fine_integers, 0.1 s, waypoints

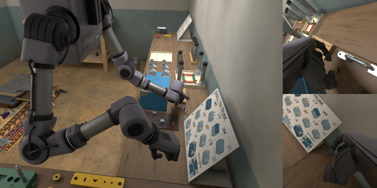R 412 -303 1075, 3 0 -100, 94 34 3, 10, tips 15 28 109, 22 64 109, 5 44 74, -11 40 66, -27 37 59. L 494 346 835, -15 6 -99, -42 -91 1, 13, tips 16 -27 109, 23 -66 109, 5 -44 75, -11 -40 66, -27 -38 60. Base. Camera 387 -752 1623, -11 83 -55, 99 13 0
41158,-30277,107539,17851,25528,364,1029,1514,2841,10864,2242,6388,10937,500,4350,7399,-1127,3966,6568,-2698,3727,5933,49427,34554,83544,-30294,6743,2445,1294,1555,-2703,10855,2265,-6631,10935,500,-4362,7468,-1130,-4001,6608,-2703,-3753,5957,0,0,0

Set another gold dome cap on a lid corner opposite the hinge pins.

41125,-30278,107527,17855,25542,368,1067,1527,2776,10778,2203,6397,10932,500,4351,7409,-1131,3965,6578,-2699,3726,5942,49391,34545,82847,-30289,6776,2353,1296,1550,-2709,10854,2260,-6682,10957,500,-4363,7478,-1133,-3984,6567,-2710,-3765,5920,-2,-35,0
